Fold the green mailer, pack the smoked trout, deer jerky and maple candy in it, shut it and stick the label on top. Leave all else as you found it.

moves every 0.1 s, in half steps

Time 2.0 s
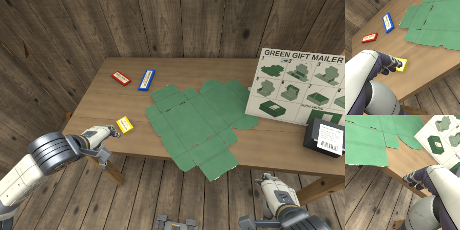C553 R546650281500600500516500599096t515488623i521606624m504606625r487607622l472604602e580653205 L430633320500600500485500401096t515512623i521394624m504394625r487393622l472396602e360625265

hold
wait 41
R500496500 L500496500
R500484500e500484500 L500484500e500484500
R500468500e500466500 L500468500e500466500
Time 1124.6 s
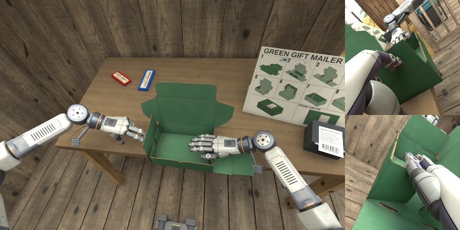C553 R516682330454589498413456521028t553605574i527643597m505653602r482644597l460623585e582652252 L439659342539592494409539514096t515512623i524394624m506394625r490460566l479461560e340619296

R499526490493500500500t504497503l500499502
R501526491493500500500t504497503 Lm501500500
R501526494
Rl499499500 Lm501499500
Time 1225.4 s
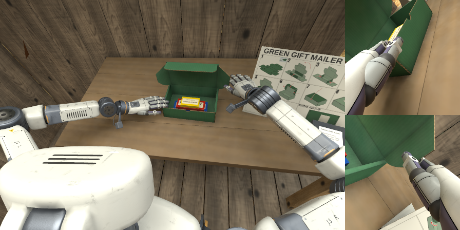C553 R551656386509595529476474594029t556604574i524641599m504654602r482645597l460623585e595624279 L452678386532594513412535468029t555396574i527357597m504347603r481353595l460377585e347613337

R447508464493494531500i505502497 Lr503510511
R446506469494498525500i505502498
R442502480495500516500i504501498 Li500500499m501502502r503511512
R442500487499498506500i504503496e495498516
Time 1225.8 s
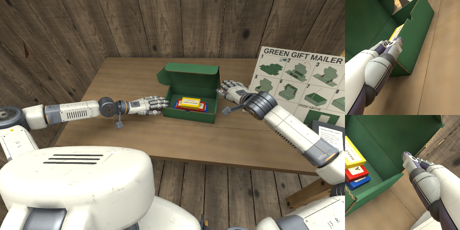C553 R540657380494597525480474594029t556604574i525642600m504654602r482645597l460623585e596626277 L452678386532594513412535468029t555396574i527357597m504348603r482354596l460377585e347613337

R470502469e504496486
R509504444500494500500e518490445 Li500499500
R554506437500492500500i504503496
R580512444500486500500i502503496 L500512496m499501502
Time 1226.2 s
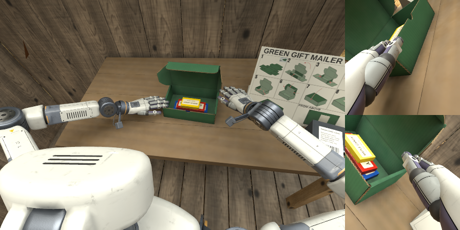C553 R544658369493596525475474593030t556604574i530644596m504654602r482645597l460623585e599625268 L452678386532594513412535468030t555396574i527356597m505347603r482354596l460377585e347613337

R596508468500482500500i499503496 L498488499m499501502
R600508494500480500500i497501498 L494462501495500508500r503511511e499472497
R599502527500480500500i497500499 L476450516495494508500m500500499r503510510e490470486
R589498546502480501500 L455448533497488505500m500498497r501502502e480476476
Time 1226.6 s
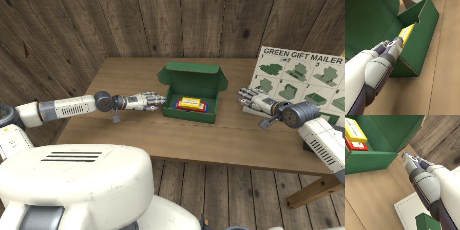C553 R564659370489596525463473589030t556604574i527643597m504654602r482645597l460623585e601623257 L448670387529595512412531464029t555396574i527356597m504348604r485365607l460377585e346609336

R554498538502486501500i500501498 L438460546497484505500m500499498r498495495
R520496517i500501498 L432464552497482505500r498494494
L437468555498482503500r498494493
L445468562501482503500r499495495
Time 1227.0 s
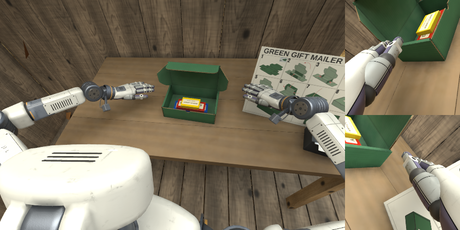C553 R569658373488596525459473587029t556604574i526642599m504654602r482645597l460623585e600624261 L437664397525596513416528454030t555396574i527356597m504347602r483358601l460377585e341608331

L454474573501482503500
L467476576499482502500
L480486554
L493494522r500500499
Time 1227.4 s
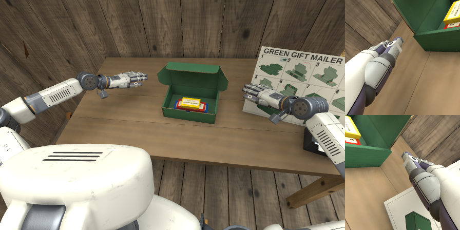C553 R569659373488596525459473587029t556604574i526642600m504654602r482645597l460623585e600624261 L429659411523596515421527445030t555396574i527356597m504347602r482355598l460377585e343608332

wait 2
L500500500
hold
Lr500500501
L498498499
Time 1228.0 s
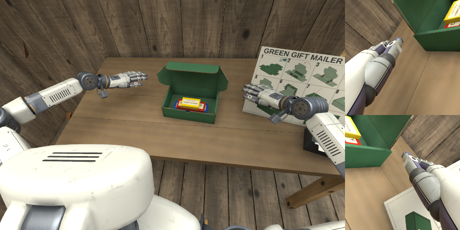C553 R569659373488596525459473587029t556604574i526642600m504654602r482645597l460623585e600624261 L429659411522596515421527445030t555396574i527356597m504347602r482355597l460377585e343608333

hold
hold
Lr500500499
hold
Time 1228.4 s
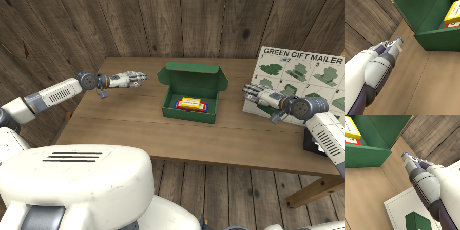C553 R569659373488596525459473587029t556604574i526642600m504654602r482645597l460623585e600624261 L429659411522596515421527445030t555396574i527356597m504347602r482355598l460377585e343608332

Lr500500499
Rt502499501i500499501
Rt517484510i499492508m500494505r501498502
Rt522456528i497480517m500481515r502490509l501498503
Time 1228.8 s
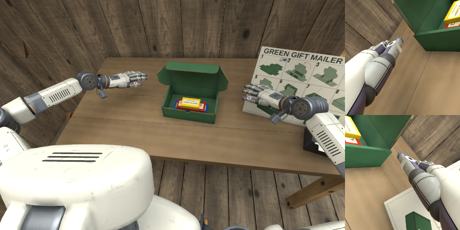C553 R569659373488596525459473587032t567595580i526634607m504649606r483643599l460623585e600624261 L429659411522596515421527445030t555396574i527356597m504347602r482355597l460377585e343608332

Rt502427543i496477517m500465520r503483514l504494508
Rt460412541i496476514m499466515r504469519l508487513
Rt444431523m499477508r503475514l509487512
Rt454457504m500487502r502482508l506492507
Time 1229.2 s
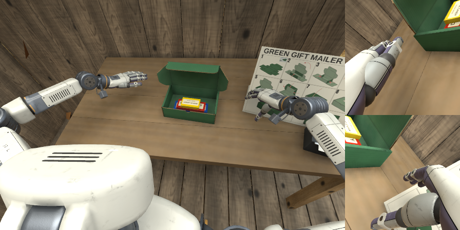C553 R569659373488596525459473587093t530501626i521607623m504611625r487612620l469609599e600624261 L429659411522596515421527445030t555396574i527356597m504347602r482355597l460377585e343608332

Rt478480497l503495504
Rt491491497l502496503
Rt496501500i500498501m500498500r500497501
R490490515499498509500t498514501i500483501m500487500r500487500l502490505 L512490503500502500500e507490507
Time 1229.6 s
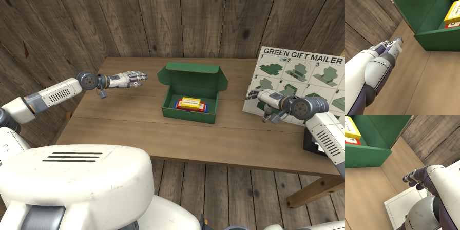C553 R569658373488596525459472587096t515490624i521605625m504605625r487605622l472604602e600624261 L429659411522596515421527445030t555396574i527356597m504347602r482355597l460377585e343608332

R478476536496496521500t499516501i500484501 L528472508500506500500e518478516
R470466552495496530500t500512500i500489500m500488500r500489500l500493504 L542460512499508502500e527476524
R467462557493496533500t500508500i500496500m500489501r500489500l500493503 L546460513498510503500
R468462555493496533500t500505500i500495500m500495500r500495500l500492503 L534470510499508502500
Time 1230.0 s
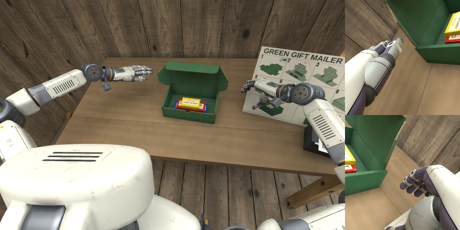C553 R561651384466592520463468587066t515507625i521588626m504588626r487588622l472591608e598625272 L437651413522597513417526450030t555396574i527356597m504347602r482355597l460377585e348604337

R466460554495494535500m500495500r500495500 L515484502
R464462553495494535500t500505500i500498500m500499500l500498500
R463464555495496535500t501516499i500494500m500496500l500500499
R465464556493496533500t500505500i500496500m500498500r500499500
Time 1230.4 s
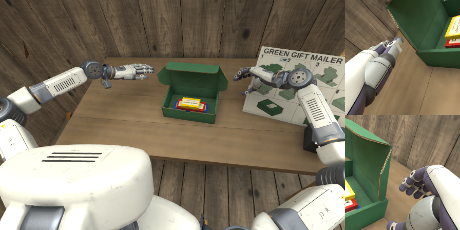C553 R553643395444582515468463587051t516518624i521582625m504585625r487586622l473584611e592628286 L438650413522597513417526451030t555396574i527356597m504347602r482355597l460377585e350603338

R466464554494496532500t500495500i500501500m500499500l500498500
R466464554496494533500i500503500l499503499
R463464555495494535500l499505498
R462474542496496526500 L516502493
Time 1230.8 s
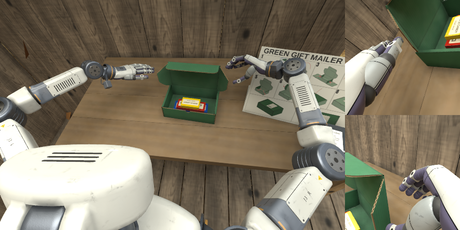C553 R545635406426566508474460588059t515510625i521584625m504584625r487585622l474583611e583629300 L438650413522597513417526450030t555396574i527356597m504347602r482355597l460377585e350603338

R457488523 L542502482
R458498502t500499500 L551500471
R461502487e511502486 L540500466
R462502486e513500482 L530502467
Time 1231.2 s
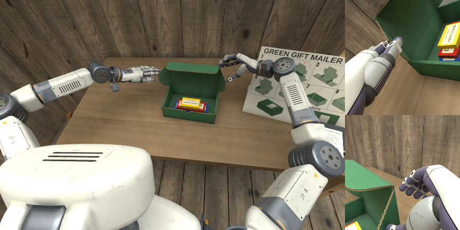C553 R538634406424565508475459588060t515510625i521584625m504584625r487585622l474583611e581630303 L446650408522597513417526450030t555396574i526356597m504347602r482355597l460377585e352600340

R460502489 L528502470i501499499e509478501
R460502496 L531502477
R462502500 L535500482
R471504498 L527502484
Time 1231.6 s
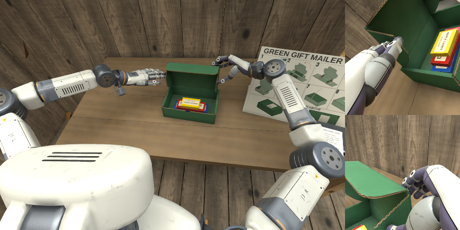C553 R529634405424565508475459588060t514509624i521584625m504584625r487585622l474584611e582630302 L453651403522597513417526450029t555396574i525357597m504347602r482355597l460377585e354596341

R481510488 L511508483
R490514482503498502500t502500500 L500514481i503500499
R494516480508494503500 L496516481i503500499
R495516482511490505500 L496520483i504499498
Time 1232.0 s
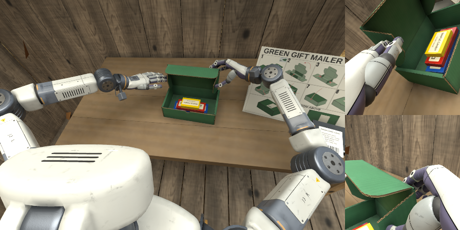C553 R527637402423564508473456585061t515509624i521585625m504584625r487585622l474584611e583633299 L453653399523596513417526450029t555396574i526356596m504347602r482355597l460377585e354596340

R495518482511490505500t502501500 L495522485i503500499
R493520484511490505500 L498522485e492512497
R495520482511490505500 L497522486e491520499
R495522485513488506500i500498500 L499522487i502501500
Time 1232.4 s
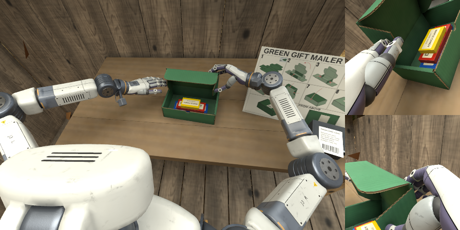C553 R526640399421561508469449580061t516509624i521586625m504584625r487585622l474584611e583639297 L453657397523596513417526450029t555396574i527357596m504347602r482355597l460377585e352599339

R495522485513488506500 L497524489i501501500
R494524487511490505500t500501500i500497500 L497524489i501500500
R496524488510490504500t499501500i500496500 L496524491
R495524490508488505500 L498522492
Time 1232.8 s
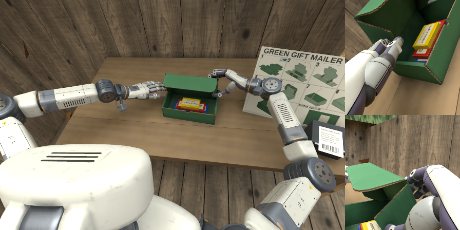C553 R525644396418557507465441573062t517509624i521587625m504584625r487585622l474584611e581645297 L452662394523596513417526450029t555396574i528357596m504347602r482355597l460377585e351601339

R495524490508488505500t498501500i500495500 L500522493i500501501
R495524492507490504500 L500522493i500500501e497516501
R497526493507490504500t498501500 L500522493e497520501
R497526493507488504500t498501500i500495500e478528510 L499522494i500500501e497518501
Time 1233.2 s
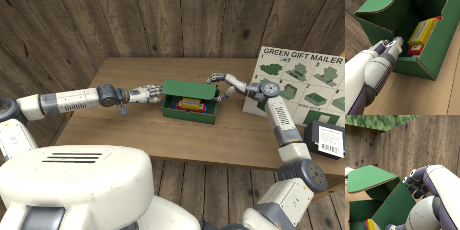C553 R524648393416554504462436566061t516509624i521586625m504584625r487585622l474584611e579649298 L452666393523596513417526450029t555396574i527357597m504347602r482355597l460377585e350604339

R497524493507488504500e475528510 L498522496
R497524493505490503500e476524511 L499522497i500499499
R499526494507490504500l500499500e476524511 L500524496i500498498
R498520496505492503500i499495501l499503499 L501518498
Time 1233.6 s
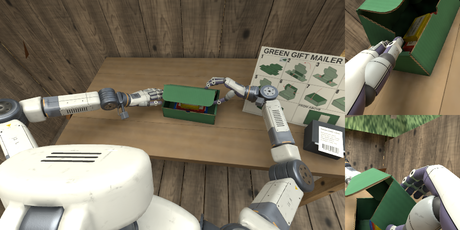C553 R524652392414551500459431560061t515509624i522585625m504584625r487585622l474583611e574655300 L451671392523596513417526450029t555396574i527357598m504347602r482355597l460377585e350606339

hold
R499506502
Rl499505498
Rt499502500i499495499 Li501498498
R499502502500500496500 L500500500
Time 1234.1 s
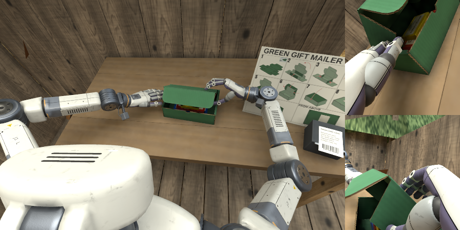C553 R524653391413550499459430558061t515509624i521584626m504584625r487585622l474583611e573655300 L451672392522597513417526450029t555396574i526357598m504347602r482355597l460377585e350606340

R500498500500498481500 Li501498497
R503494499500498469500t500502500i499496500 Li501498497
R502490497502498463500 Li501499498
R502490497500498462500 L494500499i502497496
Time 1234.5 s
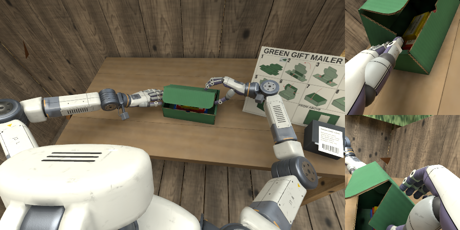C553 R524652391424564498446438557061t514509624i520585625m504584625r487585622l474584611e576650301 L451672392522597513417526450029t555396574i526358599m504347602r482355597l460377585e350606339

R502490497500498462500 L466496498500504500500i502497496
R500488496502498463500i500495500 L441488492500510500500i502497495
R500488493502498463500t501501500 L442474476501522498500i502497496
R500490493502496463500t501499500i501495500 L463460461501534498500i500498497
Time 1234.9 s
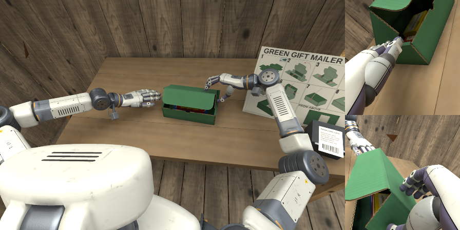C553 R525650390443582498431454556059t514510624i520584625m504584625r487585622l474584611e579641302 L442669389524596512414527457029t555396574i528357597m504347602r482355597l460377585e343608332

R503490495502496463500e510450506 L478454453502540497500
R503492495502498466500 L484452450500542496500
R502494497501500479500i501496500 L492452448500542496500i500499498
L510458447500538496500
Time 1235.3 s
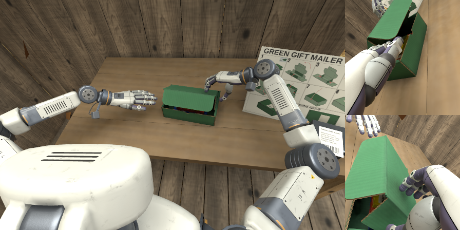C553 R526649389462593498422469554060t515509624i521584625m504584625r487585622l474584611e580633303 L439659379529595506406530483029t555396574i527358599m504347602r482355597l460377585e337612326

L544476457499526497500
R500502500500498500500i500497500 L574492464498514499500e535484543
L591502472e547472553
Ri500498500 L594504474
